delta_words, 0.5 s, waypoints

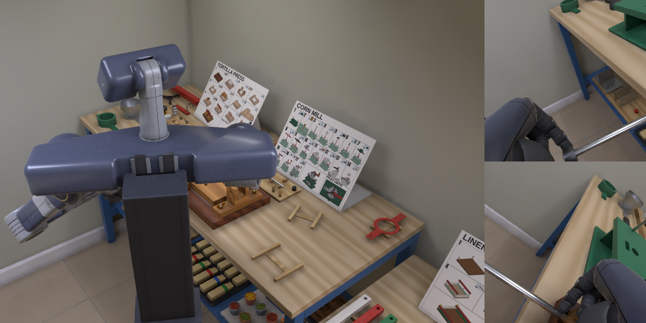R -269 1123 1575, -2 100 -1, -60 0 80, 7, tips 15 31 124, 15 62 125, 7 44 74, -10 41 66, -21 39 60. L -431 1117 1451, 23 96 17, 60 0 -80, 4, tips 15 -34 124, 16 -61 126, 7 -45 63, -10 -42 56, -22 -42 51. Base. Camera 1172, 1 54 84, 100 -1 0

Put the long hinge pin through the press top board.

R right 27 up 74 open 1t500500500i500500500m500500500r500499500l500500500 L right 47 away 36 close 4t501487496i502513496m500500500r500500500l501501500 B500500500
